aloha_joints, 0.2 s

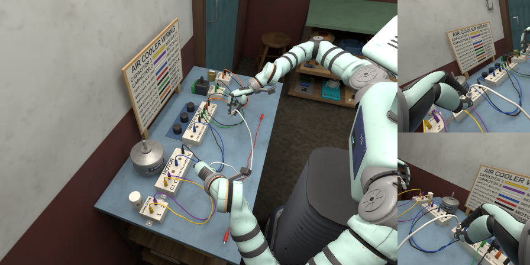R joints 66 74 -54 124 62 -44 85, 522 -112 939, 9 52 -85, 94 24 25, 1, tips 13 30 105, 13 50 107, 6 37 55. L joints 34 45 -2 120 84 -81 53, 528 181 938, 10 -52 -85, -94 24 -26, 1, tips 12 -30 104, 14 -49 106, 6 -38 55. Torso joints 179. Base. Camera 387 583 1581, 26 -63 -74, -93 -36 -2
[0.587, 0.778, -0.038, 2.086, 1.474, -1.417, 0.931, 0.01, 0.012, -0.030, 0.104, 0.014, -0.049, 0.106, 0.006, -0.038, 0.055, 1.144, 1.285, -0.948, 2.171, 1.081, -0.771, 1.483, 0.01, 0.013, 0.030, 0.105, 0.013, 0.050, 0.107, 0.006, 0.037, 0.055, 0.179, 0.000, 0.000, 0.000]

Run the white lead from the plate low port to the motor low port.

[0.606, 0.719, -0.041, 1.996, 1.479, -1.348, 0.816, 0.00, 0.013, -0.038, 0.102, 0.015, -0.041, 0.104, 0.006, -0.038, 0.054, 1.134, 1.221, -0.955, 2.077, 1.058, -0.673, 1.397, 0.00, 0.014, 0.038, 0.102, 0.014, 0.041, 0.103, 0.006, 0.037, 0.055, 0.179, 0.000, 0.000, 0.000]
